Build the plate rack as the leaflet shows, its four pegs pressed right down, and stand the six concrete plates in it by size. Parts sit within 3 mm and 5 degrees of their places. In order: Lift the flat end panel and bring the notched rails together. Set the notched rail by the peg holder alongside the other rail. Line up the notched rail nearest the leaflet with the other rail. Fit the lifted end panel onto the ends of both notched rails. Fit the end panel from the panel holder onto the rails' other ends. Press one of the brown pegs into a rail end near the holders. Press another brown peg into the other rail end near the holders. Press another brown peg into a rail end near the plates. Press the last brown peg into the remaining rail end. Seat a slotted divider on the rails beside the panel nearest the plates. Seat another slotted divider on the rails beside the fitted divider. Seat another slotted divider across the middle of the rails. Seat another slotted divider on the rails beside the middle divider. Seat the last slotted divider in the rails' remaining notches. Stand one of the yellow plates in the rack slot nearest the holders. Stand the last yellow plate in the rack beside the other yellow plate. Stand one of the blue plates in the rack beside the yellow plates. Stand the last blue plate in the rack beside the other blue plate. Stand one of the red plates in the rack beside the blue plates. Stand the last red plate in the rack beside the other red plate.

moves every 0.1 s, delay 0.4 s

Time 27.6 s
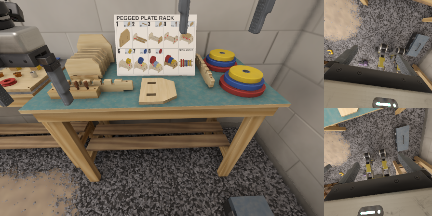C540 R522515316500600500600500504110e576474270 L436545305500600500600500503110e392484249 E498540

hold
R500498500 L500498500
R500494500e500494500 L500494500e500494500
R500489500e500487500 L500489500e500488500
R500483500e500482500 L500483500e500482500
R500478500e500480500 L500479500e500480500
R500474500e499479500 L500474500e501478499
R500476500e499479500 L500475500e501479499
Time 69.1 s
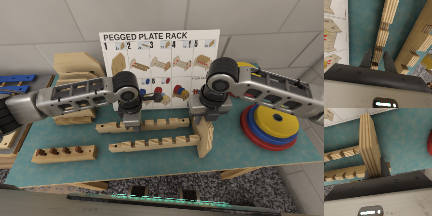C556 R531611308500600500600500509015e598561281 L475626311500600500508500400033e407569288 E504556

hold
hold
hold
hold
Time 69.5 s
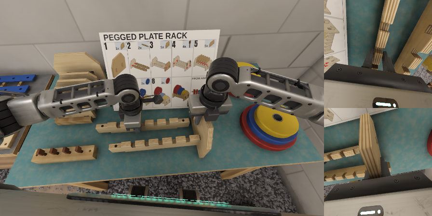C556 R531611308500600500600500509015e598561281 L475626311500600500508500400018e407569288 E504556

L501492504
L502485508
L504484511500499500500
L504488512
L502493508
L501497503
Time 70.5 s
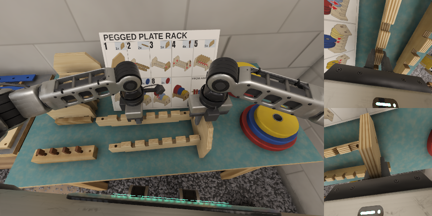C556 R531611308500600500600500509015e598561281 L476620316499600500509500400018e409567291 E504556

L503501500
L505502501
L505502501
L505500501
L506499500
L506499500
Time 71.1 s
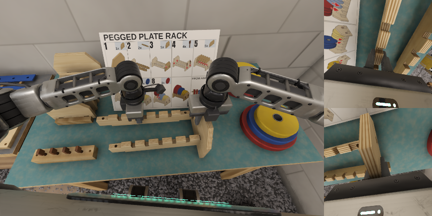C556 R531611308500600500600500509015e598561281 L477620316499600500508500400018e410567291 E504556

L506500501
L506500501
L506499500500499499500
L505499500
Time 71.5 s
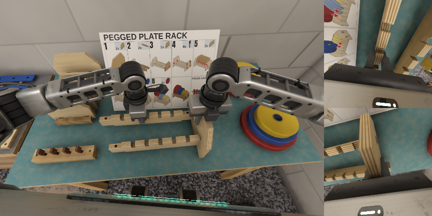C556 R531611308500600500600500509015e598561281 L480621316499600500508500400018e412568292 E504556

L505499501
L506499501
L506499501
L506499501
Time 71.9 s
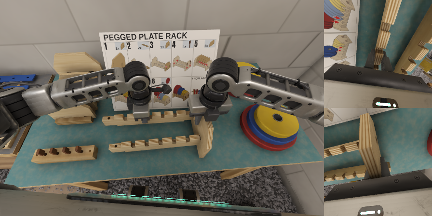C556 R531611308500600500600500509015e598561281 L482621316500600500509500400018e414568293 E504556

L506499501
L506500501
L506500501
L506499501
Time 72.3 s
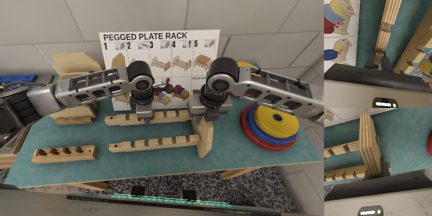C556 R531611308500600500600500509015e598561281 L484621317500600500508500400018e417568294 E504556

L506499501
L506499500
L505499500
L505499501
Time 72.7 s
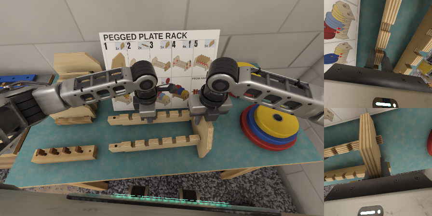C556 R531611308500600500600500509015e598561281 L487621317500600500508500400018e419569295 E504556

hold
hold
hold
L500501500501499498500
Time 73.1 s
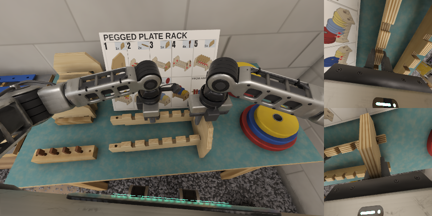C556 R531611308500600500600500509015e598561281 L490621317500600500509500400018e421569295 E504556

L500503500501499497500
L499504500500499496500
L499504500500500496500
hold
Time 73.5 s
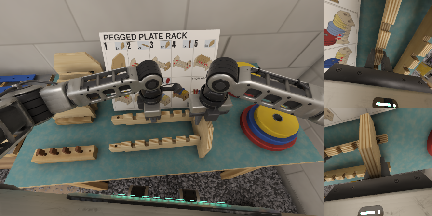C556 R531611308500600500600500509015e598561281 L490621317501600500509500400018e421569295 E504556

L501500500500500499514
hold
L500500500
hold
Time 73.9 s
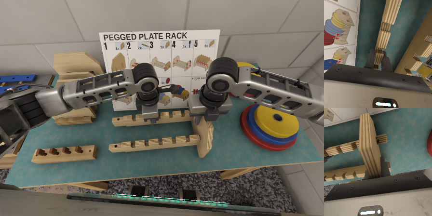C556 R531611308500600500600500509015e598561281 L490623317505600500508500400018e419570294 E504556

hold
hold
hold
hold
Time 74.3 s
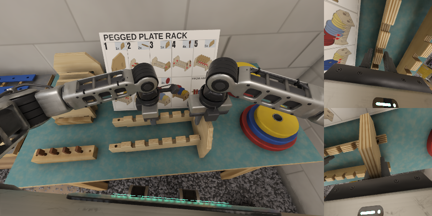C556 R531611308500600500600500509015e598561281 L490623317505600500509500400032e419570294 E504556

L500500499
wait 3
R502500500500500503500 L500486500
R503499500500500505500 L499471500
R504499500500500505500 L496461502
R503499501500500505500 L490459504
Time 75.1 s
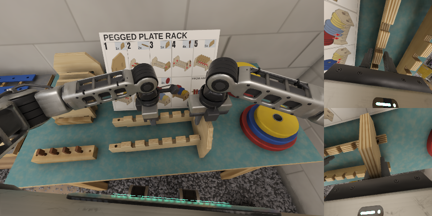C556 R531611308500600500600500509015e598561281 L490622317505600500509500400032e419570293 E504556

R501499501500500504500 L476466510500500501500
L463477516
L456482518
L455482518500500501500
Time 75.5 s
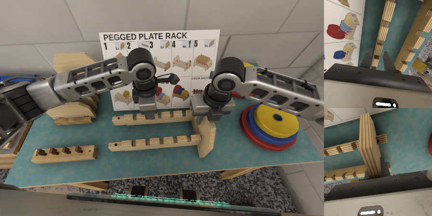C556 R533611308494600500599506509015e601561278 L487607318505600500509500400032e416564296 E504556

L456482518e472480490
L456483519
L456483520500500501500
L456484521
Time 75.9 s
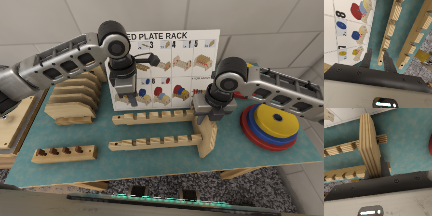C556 R533611308494600500599506509015e601561278 L469598325504600501509500400032e404557293 E504556

L457486523
L458488527500499501500
L460492530
L462494533500500502500
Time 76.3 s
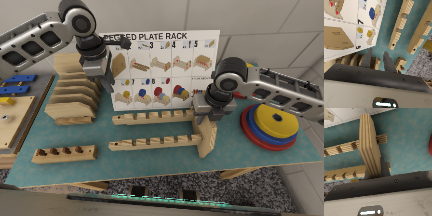C556 R533612308494600500599506509015e601561278 L447590335503600501508500400032e394550288 E504556

L464496536
L465498537
L465500537
L466500537501500502500
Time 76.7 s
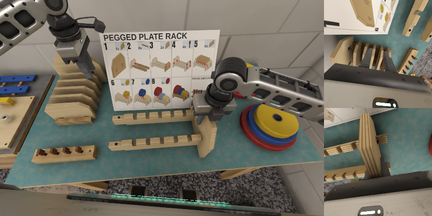C556 R533612308494600500599506509015e601561278 L432587347502600500509500400032e392546288 E504556

L467500536
L468501534
L474502526
L482503517
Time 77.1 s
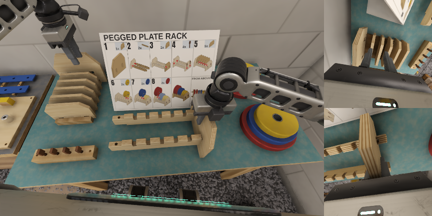C556 R533612308494600500599506509015e601561278 L414586365501600500509500400032e397542294 E504556

L490502509
hold
L500500501500500501500
hold
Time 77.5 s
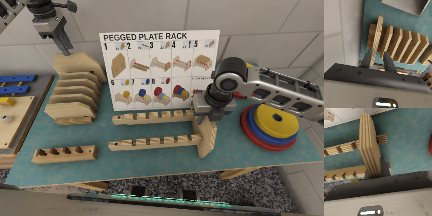C556 R533612308494600500599506509015e601561278 L404587374501600500509500400032e407537302 E504556

hold
hold
R500499500500500503500 L500515500
L500530500
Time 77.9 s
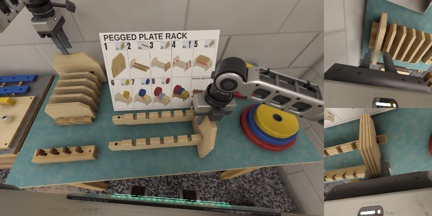C556 R533612308494600500599506509015e601561278 L404587375500600500509500400032e409537303 E504556

L501539500
L501540501
L500535500
L500526500
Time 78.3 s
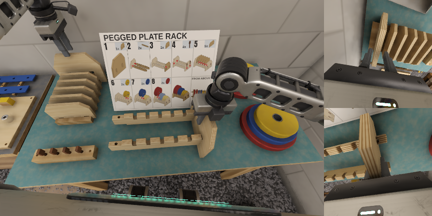C556 R533612308493600499599507509015e602561277 L404595375500600500509500400032e410539303 E504556

L499514500
hold
hold
L500499500501500500468
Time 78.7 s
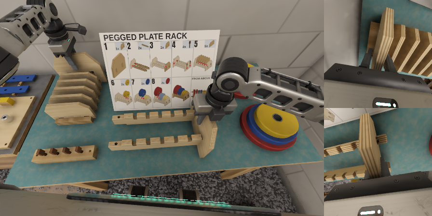C556 R533612308493600499599507509015e602561277 L404609375500600500509500400032e414545304 E504556

L500500500
hold
hold
hold
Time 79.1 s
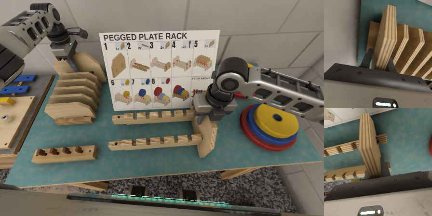C556 R533612308493600499599507509015e602561277 L404609375500600501509501400015e414545303 E504556

hold
L500489500
L499476500500499500500
L495462500500494500500
L491454501500489500500
L488450500500486500500
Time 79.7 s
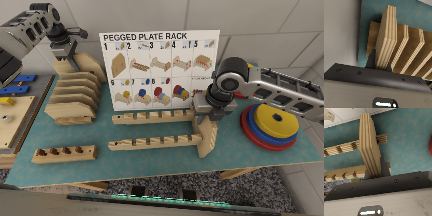C556 R533612308493600499599507509015e602561277 L404609375500600501509501400015e413545303 E504556

L488451497499484500500e494475499
L494458490500483500500e482483494
L502467483500482500500
L511478474500482500500
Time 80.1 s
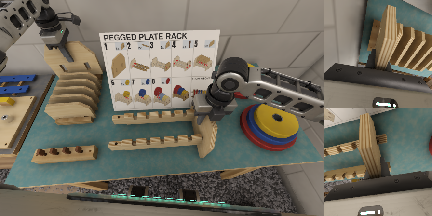C556 R533612308493600499599507509015e602561277 L401592375500600501520501402015e409538303 E504556

L518487467500483499500
L524493461499484499500
L527498458499484499500
L529500457500484500500e476501475
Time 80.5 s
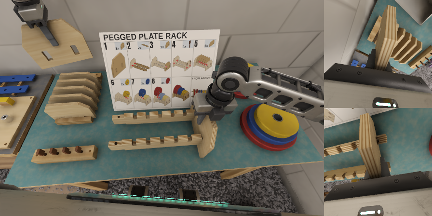C556 R533612308493600499599507509015e602561277 L401574368499600501548501412015e399534297 E504556

L529500456499483500500e479498476
L530500455499483499500e484500480
L530501456499484499500
L530503456499484499500
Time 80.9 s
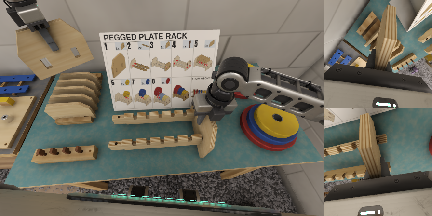C556 R533611308493600499599507509015e602561277 L412573350499600501568502427015e387538285 E504556

L530506457499483499500
L529512460499483499500
L527519463500483499500
L525528467500482499500
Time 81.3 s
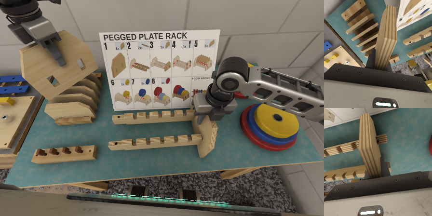C556 R533611308493600499599507509015e602561277 L423573333499600501583501444015e381538277 E504556

L523536472499482499500
L520541476499483499500
L518543478500484499500
L517541480500485500500
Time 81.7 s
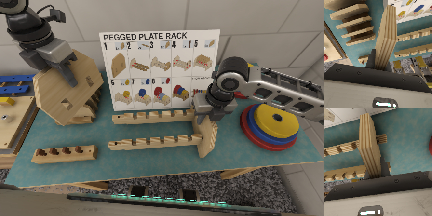C556 R533611308493600499599507509015e602561277 L436581315499600501596501472015e379541273 E504556

L515538482500486500500
L512530486500489500500
L509520490500492500500
L505510494
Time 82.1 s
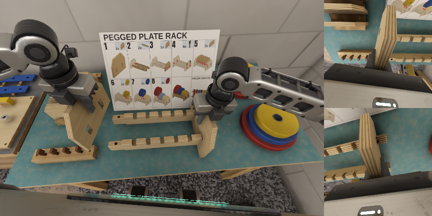C556 R533611308493600499599507509015e602561277 L444600305499600500600501496015e381549272 E504556

L501503498500499499500
hold
hold
hold
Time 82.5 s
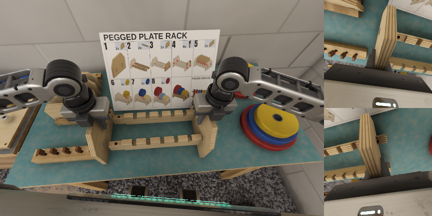C556 R533611308493600499599507509015e602561277 L448610301499600500600501509015e383554272 E504556

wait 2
L503499500
L505498500
L505498500
L505498500
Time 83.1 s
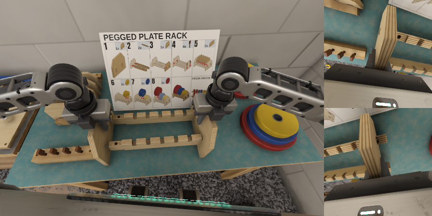C556 R533611308493600499599507509015e602561277 L448610301500600500600500509015e382554271 E504556

L506499500e505499507
L506499500e506500507
L506499501
L507499500
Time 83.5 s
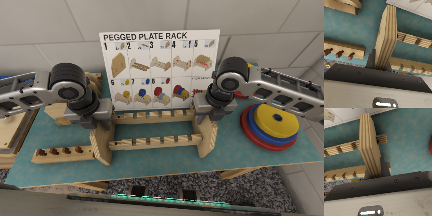C556 R533611308493600499599507509015e602561277 L451610301500600500600500509015e384555273 E504556

L508499500500501499500
L509499500
R500499500500500502500 L499499500500500499500
hold
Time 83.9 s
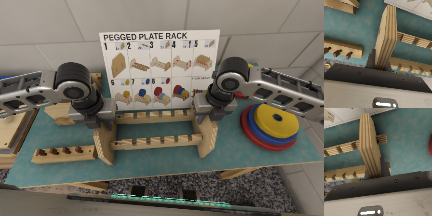C556 R534611308493600500599507509015e602561277 L452610301498600500599502510015e386556275 E504556

L498499499500501499500
hold
hold
hold
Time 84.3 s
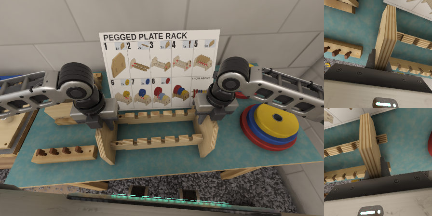C556 R534611309493600500599507508015e602561277 L452610301499600500599501510015e386556275 E504556

L494499499500501499500
L488499499
L490499499
hold
L500499500
